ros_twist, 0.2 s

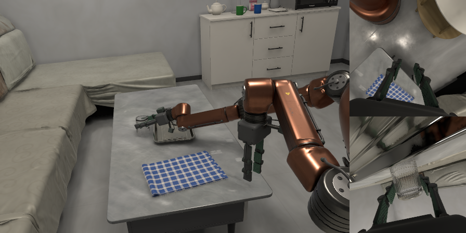R 939 -827 64, 82 -45 -34, 49 87 1, 70. L 612 -77 215, 0 0 -100, 82 57 0, 42. Camera 939 637 786, -12 -89 -43, -98 16 -7

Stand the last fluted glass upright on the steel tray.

right_twist: {linear: {x: -0.003, y: -0.004, z: 0.104}, angular: {x: 0.03, y: 0.03, z: 0.04}}
right_gripper: {position: 0.058}
left_twist: {linear: {x: 0.000, y: 0.000, z: 0.000}, angular: {x: 0.00, y: 0.00, z: 0.00}}
left_gripper: {position: 0.042}
